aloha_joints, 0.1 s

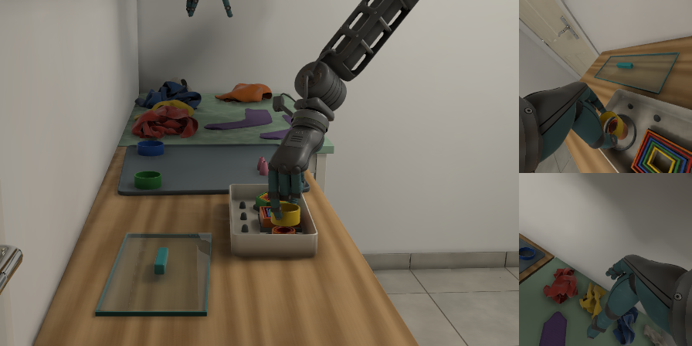R joints 47 86 -62 137 -135 61 -118, 432 -299 349, 1 1 -100, 100 0 1, 96, tips 15 -12 123, 21 106 124, 4 106 125, -13 107 122. L joints -3 80 -47 77 25 -29 105, 339 711 72, -1 0 -100, -54 -84 1, 30, tips 15 -15 124, 14 -73 125, 7 -45 63, -10 -43 56. Torso joints 545. Base. Camera 508 1805 447, -11 -96 -27, -99 11 2
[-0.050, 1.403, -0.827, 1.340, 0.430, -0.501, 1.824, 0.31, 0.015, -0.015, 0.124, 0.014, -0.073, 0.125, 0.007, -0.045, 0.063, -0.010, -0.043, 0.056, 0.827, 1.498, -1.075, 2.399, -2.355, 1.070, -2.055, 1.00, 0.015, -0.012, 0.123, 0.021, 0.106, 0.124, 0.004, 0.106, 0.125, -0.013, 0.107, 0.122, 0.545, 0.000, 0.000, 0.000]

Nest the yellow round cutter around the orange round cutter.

[-0.051, 1.398, -0.826, 1.333, 0.420, -0.499, 1.827, 0.15, 0.016, -0.035, 0.120, 0.017, -0.054, 0.121, 0.007, -0.044, 0.064, -0.010, -0.043, 0.056, 0.827, 1.498, -1.075, 2.399, -2.355, 1.070, -2.054, 1.00, 0.015, -0.012, 0.123, 0.021, 0.106, 0.124, 0.004, 0.106, 0.125, -0.013, 0.107, 0.122, 0.545, 0.000, 0.000, 0.000]
